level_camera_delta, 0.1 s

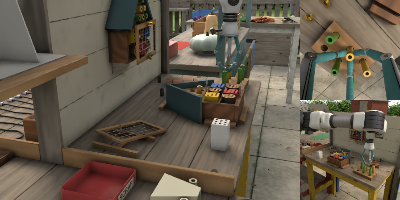R 324 376 1429, 0 100 0, 13 0 99, 15, tips 0 -15 199, 13 7 199, -11 6 199. Base. Camera 1310, -1 34 94, 100 2 0

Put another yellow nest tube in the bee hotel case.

R500487500500500500485t500513495i483491493m516491493 B500500500
